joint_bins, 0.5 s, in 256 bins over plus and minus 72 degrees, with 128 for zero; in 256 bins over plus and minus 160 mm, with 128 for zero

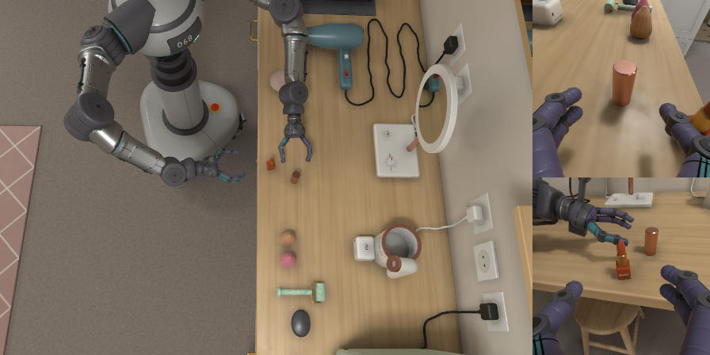R joints 121 42 28 90 52 -35 -39, 453 -134 845, 49 82 -30, 86 -51 -1, 55, tips 0 -34 96, 8 33 97, -8 33 97. L joints 93 18 66 66 39 5 -25, 539 -3 806, 70 -61 -38, -66 -75 0, 55, tips 0 34 97, 8 -33 97, -8 -33 97. Torso joints 159. Camera 739 -396 1945, -18 25 -95, 71 71 5

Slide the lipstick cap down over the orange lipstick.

128 128 128 128 128 128 128 169 128 128 128 128 128 128 128 128 128 128 109 112 101 136 115 135 139 128 124 128 128 132 128 128 132 128 128
